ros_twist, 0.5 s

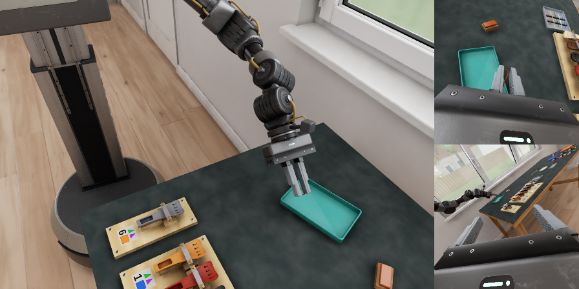R 427 -244 1002, 55 83 -7, 79 -55 -27, 110. L 693 477 888, 79 1 -61, 1 -100 0, 13. Camera 1048 119 1480, -66 27 -70, 37 93 1

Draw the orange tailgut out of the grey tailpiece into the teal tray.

right_twist: {linear: {x: 0.000, y: 0.000, z: 0.000}, angular: {x: 0.00, y: 0.00, z: 0.00}}
right_gripper: {position: 0.110}
left_twist: {linear: {x: 0.012, y: 0.097, z: -0.073}, angular: {x: -0.01, y: -0.03, z: 0.40}}
left_gripper: {position: 0.012}
